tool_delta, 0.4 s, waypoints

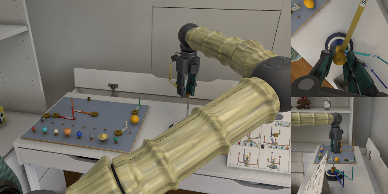R 166 466 955, 0 100 0, 92 0 40, 31. Camera 669, 0 46 89, 100 0 0

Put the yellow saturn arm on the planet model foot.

R485502504494501500490
